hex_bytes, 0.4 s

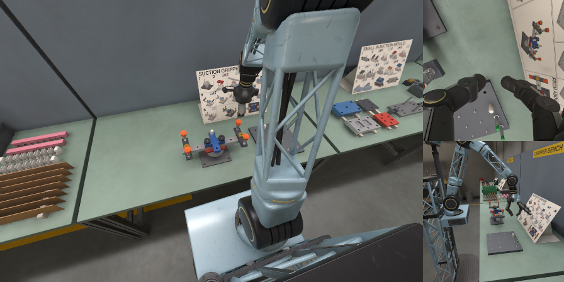R 153 611 643, 0 100 7, 12 -7 99, 23, tips 0 -24 176, 30 124 157, 0 22 178, -30 125 157. Base. Head -17 54. Camera 755, 0 81 59, 100 0 0

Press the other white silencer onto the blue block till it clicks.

3A285E91B80C7EB9ABD89800800800800800800800800800800800800800800800800800
